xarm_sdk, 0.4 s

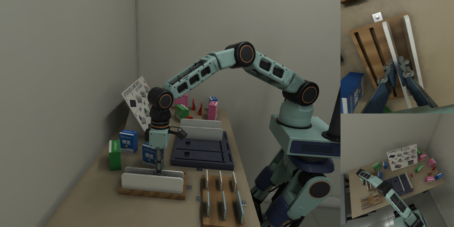R 592 331 55, 0 1 -100, 0 100 1, 7. Base. Camera 477 1084 570, 10 -93 -35, -99 -11 2
arm.set_servo_cartesian([591.6, 330.6, 55.5, 179.4, 0.0, 179.8])
arm.set_gripper_position(43)
base.move(0.0, 0.0, 0.0)

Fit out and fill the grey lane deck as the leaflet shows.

arm.set_servo_cartesian([591.6, 330.6, 67.0, 179.3, 0.0, 179.8])
arm.set_gripper_position(1)
base.move(0.0, -0.3, 0.0)
